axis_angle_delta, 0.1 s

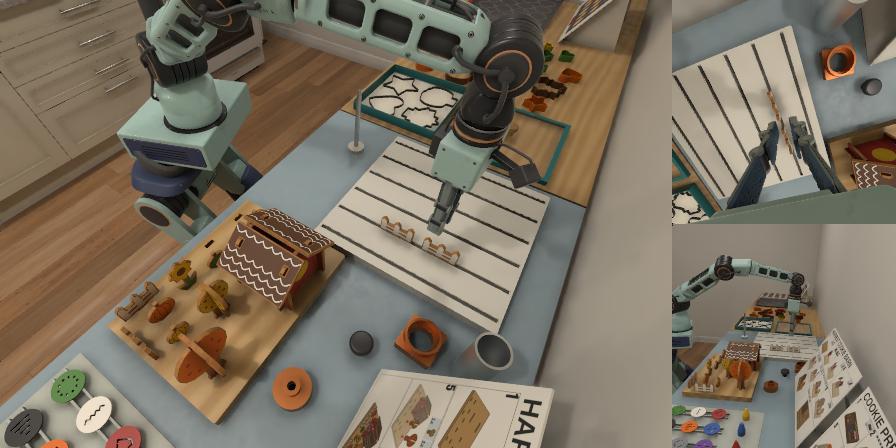R 616 -233 149, -1 0 -100, -44 -90 0, 21. Base. Camera 512 -628 609, -12 60 -79, 98 21 0

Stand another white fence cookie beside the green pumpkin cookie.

position: 1.7 0.7 -2.5; rotation: -0.06 -0.19 0.98 2.5
base: 0.0 0.0 0.0
